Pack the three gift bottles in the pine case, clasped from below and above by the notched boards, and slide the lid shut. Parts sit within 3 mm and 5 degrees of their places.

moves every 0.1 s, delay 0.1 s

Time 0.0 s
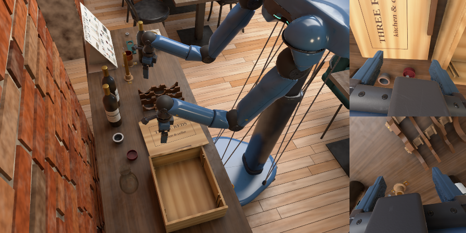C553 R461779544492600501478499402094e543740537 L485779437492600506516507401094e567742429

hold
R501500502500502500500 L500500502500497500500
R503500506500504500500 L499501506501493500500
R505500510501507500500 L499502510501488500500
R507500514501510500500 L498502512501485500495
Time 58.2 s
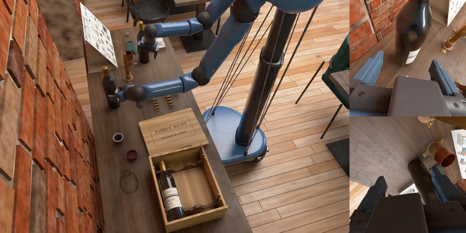C553 R456776579482593532404476517091e541725590 L422775500441557557569500572094e532738494

hold
L499501501
L494506506
L488512512
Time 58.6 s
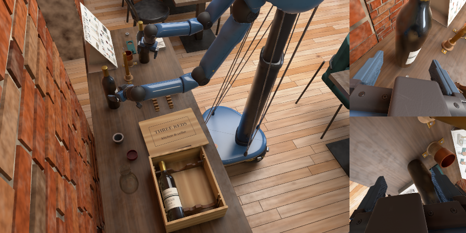C553 R456776579482593532404475517091e541725590 L422775500441557557569500572094e532738494

L483517517
L482519519
L483517518500499500500
L486514515
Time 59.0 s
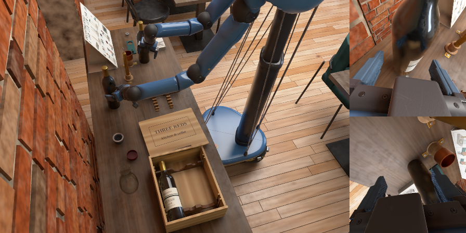C553 R456776579482593532404475517091e541725590 L415782507441557557569500572094e525734495

L490511511
L493507506
L497503503
L500500501
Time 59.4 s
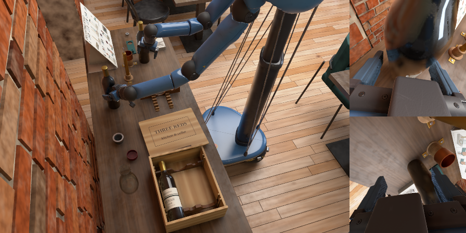C553 R456776579482593532404475517091e541725590 L410787511440557556569500573094e519731496

hold
L500500500500500500460
L500500500500500500460
L500499500500500500460
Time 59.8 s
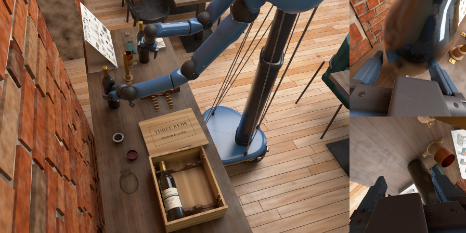C553 R456776579482593532404476517091e541725590 L410788512440557556569500573094e519730496

hold
L501500500500500500460
L501500500500500500490
L501498500500500500490
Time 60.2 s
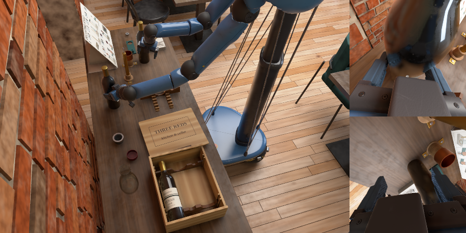C553 R456776579482593532404476517091e541725590 L409788512440557556569500573073e519730496

L501493500500500500490
L501485500
L500476500
L499470500
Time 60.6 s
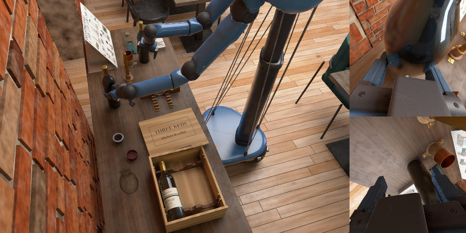C553 R456776579482593532404476517091e541725590 L410786512441559556569499573073e520731496

L501471500
L502478500
L501487499
hold
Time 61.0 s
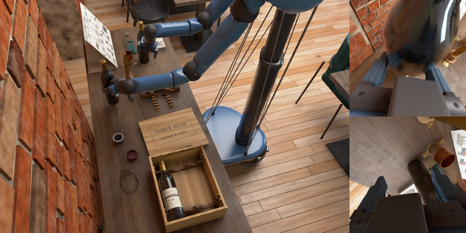C553 R456776579482593532404476517091e541725590 L410777512441558556569500573073e522733497

hold
hold
L502495500501500501500
hold
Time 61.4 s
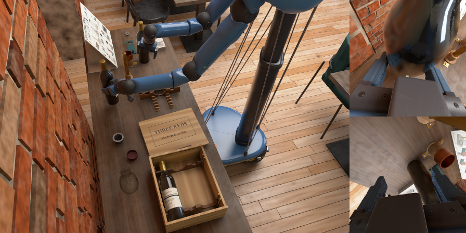C553 R456776579482593532404476517091e541725590 L409777511441558556569500573073e522732497

L504490496500501501500
L507483490498502500500
L512481478494503498500
L518484466490504496500
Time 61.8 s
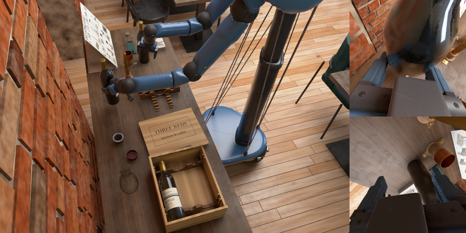C553 R456776579482593532404476517091e541725590 L411773509443561555570501571073e522733496

L522487456487504495500
L524489452486505494500
L525490451486505494500
L525489452486505494500
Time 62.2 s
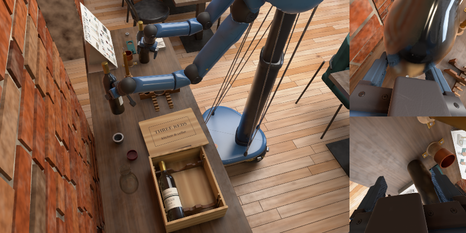C553 R456776579482593532404476517091e541725590 L420770489454577545575508565073e523732491

L526489452486505493500
L526488452486505493500
L527488453485505493500
L527486453485505493500
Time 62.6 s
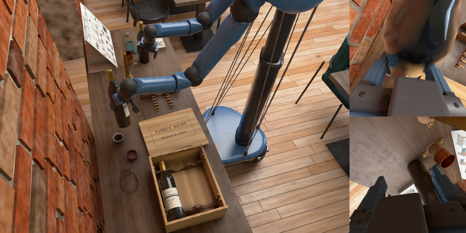C553 R456776579482593532404476517091e541725590 L431767468466589529581512557073e522730485

L528486452485504492500
L528487452485504492500
L529488453486505492500
L531488453486504492500
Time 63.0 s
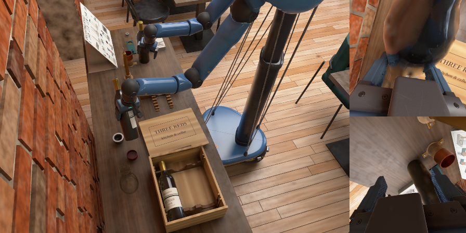C553 R456776579482593532404476517091e541725590 L443763448479597509587514548073e522728481

L533489455487504491500
L534492456488504491500
L536493457488504491500
L539495459489504490500
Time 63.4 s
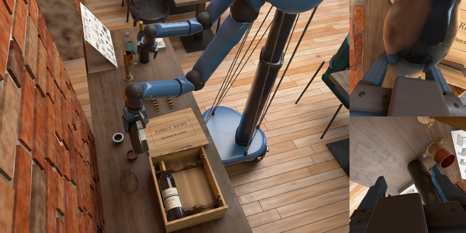C553 R456776579482593532404476517091e541725590 L457761428492599491591510540073e524727476

L541497461491504489500
L542498463491504488500
L543499466492503488500
L545500468493503488500
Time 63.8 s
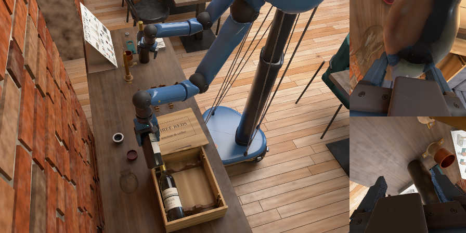C553 R456776579482593532404476517091e541725590 L474762411508597478594500533073e528729473

L547501470494503487500
L548501471494503487500
L548501473495503487500
L548501474495503487500
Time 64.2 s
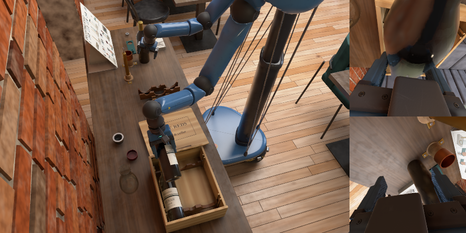C553 R456776579482593532404476517091e541725590 L494764397524592469595485529073e534731471

L549501475496502486500
L549501475496502486500
L549501475495502487500
L548502476495503487500
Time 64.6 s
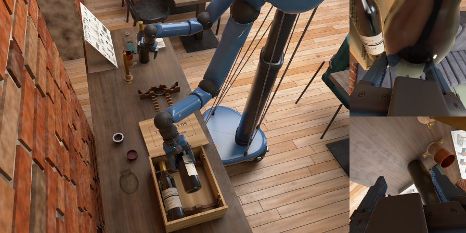C553 R456776579482593532404476517091e541725590 L514767386540584463591468526073e540733469

L543504479496503487500
L536508483497502489500
L524512489498501492500
L511513496
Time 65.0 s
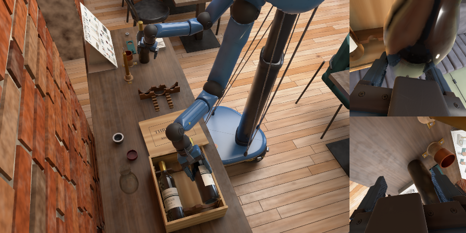C553 R456776579482593532404475517091e541725590 L531772377551575458586455524073e545735468

L503509501
hold
hold
hold
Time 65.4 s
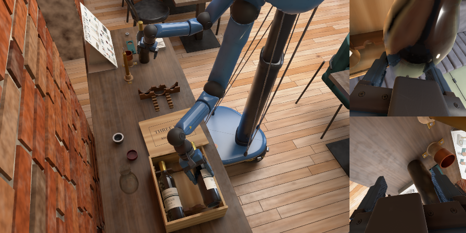C553 R456776579482593532404476517091e541725590 L533776376552574458585454524073e546735468

L501495501498500499500
hold
L500498502
L500508502499501498500
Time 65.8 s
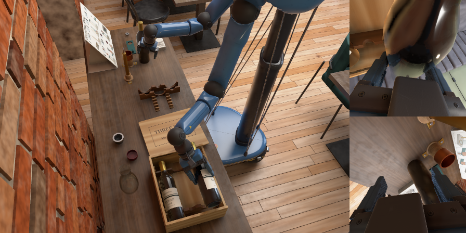C553 R456776579482593532404476517091e541725590 L533776376552574457585454525073e546735468

L501519502498501498500
L501527502
L501528502498500499500
L502525502
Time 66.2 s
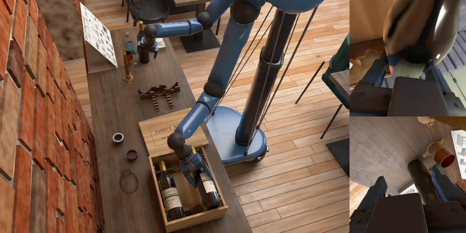C553 R456776579482593532404476517091e541725590 L533787376553572455585453525073e546735469

L502521503
L503517503
L503514503
L501510502
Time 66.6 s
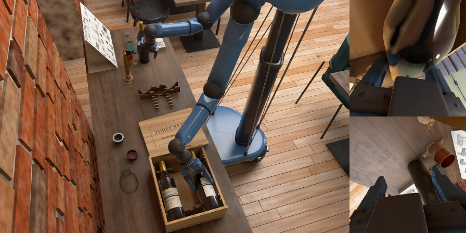C553 R456776579482593532404476517091e541725590 L534798376553572455585453525073e546735468

L500506502
L500504502
L500503502
L500500502
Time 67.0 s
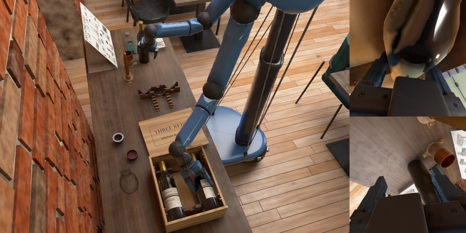C553 R456776579482593532404476517091e541725590 L535803376553572455585453525073e545733466

hold
hold
L500496501
hold
hold
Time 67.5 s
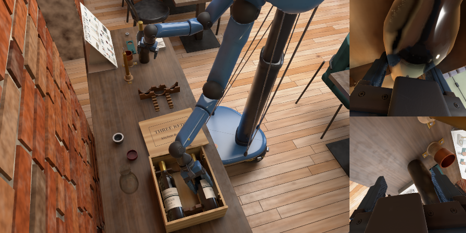C553 R456776579482593532404476517091e541725590 L535803376553572455585453525073e545733466

hold
hold
L500496502
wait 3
L501499501500500500510
L501499501500500500503
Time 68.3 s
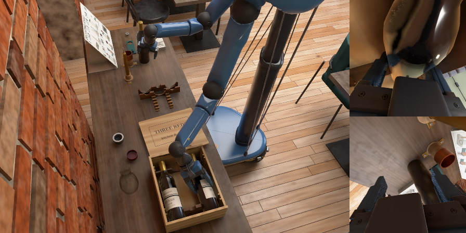C553 R456776579482593532404476517091e541725590 L535803376553572455585453525073e545733466

R502500502 L499496502
R506500504499501501500 L493490507
R512500508498502502500 L486480512
R519501513496503502500 L482475519
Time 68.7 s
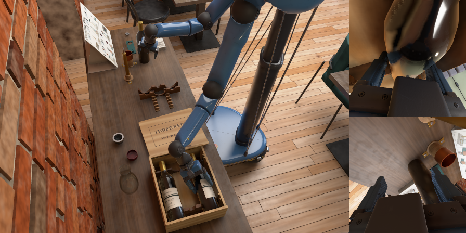C553 R457776579481593532405475517091e542726591 L533801377553572455585453525076e544734467

R524501516495503502500 L478471523500499502500
R528501518495504503500 L476470530501497506500
R532501519495505503500 L477473536502495510503
R534501519494505503500 L478477541503495514500
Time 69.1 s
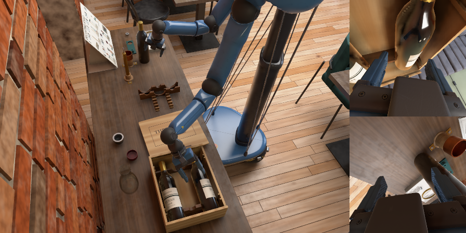C553 R467776586479594526407473524091e553735597 L523789387551574456586457526076e544737474

R535500520494504504500 L479482545503495515504
R535499520495504504500 L480486548504495515500
R535499520494505503500 L480490550505495515500
R534499520494505503500 L481496552505495515500
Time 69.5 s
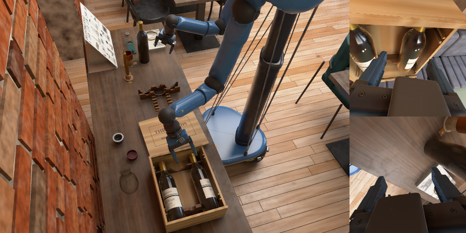C553 R482776595475595519410470532091e570744605 L513780406536585462592475531080e548742484

R534499520495504503500 L481500552505495515503
R535498519495504504500 L482503552506494514500
R535498519495505504500 L483505553507494513500
R535498518494505503500 L484506553507494513500
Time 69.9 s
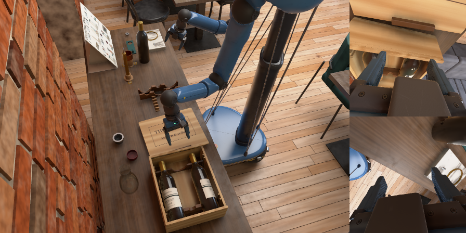C553 R497776604471595512415468541091e588748611 L505779429518594470593494537083e554746494

R535497518494505503500 L484507553507494513503
R535497518495505503500 L485508553507495512500
R533497517496504503500 L486507554508495511500
R529497514496504503500 L487506554509495511500
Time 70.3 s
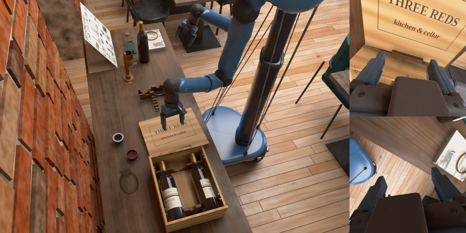C553 R513775612467594506420468550091e607748614 L497782452502598479589508545086e562748502

R525497511497503502500 L487505554509495511500
R519498509498502501500 L487505554510495510500
R513499506498502501500 L488504554510495510503
R506499503 L488503555510495510500
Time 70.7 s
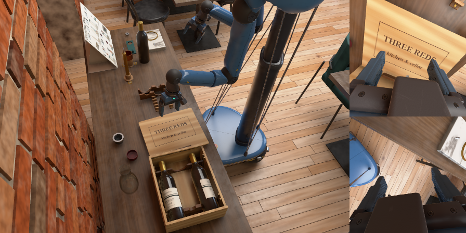C553 R524773617464593503423468555091e620746612 L491783476487599491584515552086e570749508

L489503556510494509505
L489502555510494509500
L488501555511495510500
L488500555511495510500
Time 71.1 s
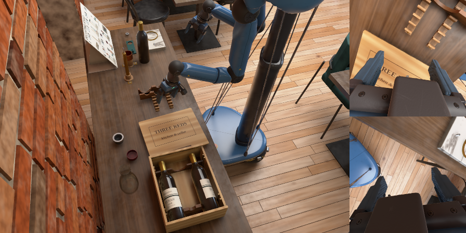C553 R525773618463593502424468557091e622746612 L486784499474596502577519561091e578749509

L489499555511495510500
L490499555511495510500
L490499555512495510500
L490499555512496509500
